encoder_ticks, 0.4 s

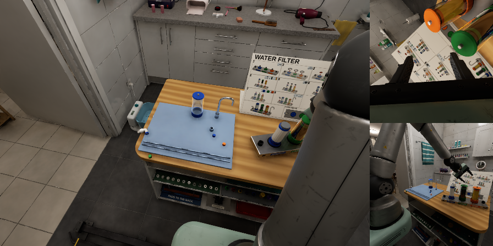R joints -10 19 -33 122 14 -10 -70, 584 -226 236, 68 -43 -59, -29 58 -76, 68. Torso joints 505. Base. Camera 7 167 712, 63 14 -77, 22 -98 0
1931,2263,1672,3431,2212,1929,1255,68,505,0,0,2048

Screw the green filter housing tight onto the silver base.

1939,2275,1673,3345,2064,2140,1054,68,505,0,0,2048
